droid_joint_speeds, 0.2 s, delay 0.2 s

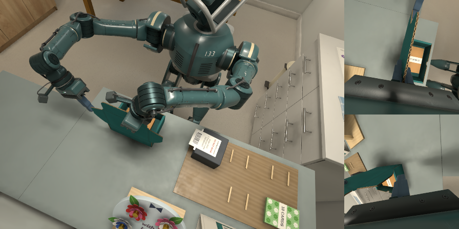R joints 106 58 -90 80 122 -89 28, 512 -288 122, 7 50 -86, -4 -86 -51, 0. L joints 111 -4 -84 45 115 -90 -36, 527 -103 191, 0 -38 -92, -100 1 -1, 3. Torso joints 261. Base. Camera 741 75 741, -47 -9 -88, -37 93 10

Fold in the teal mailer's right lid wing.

[-0.03, -0.24, -0.01, -0.41, 0.04, -0.19, -0.02, 1.00, 0.00, 0.00, 0.00, 0.00, 0.00, 0.00, 0.00, 1.00, 0.000, 0.000, 0.000, 0.00]
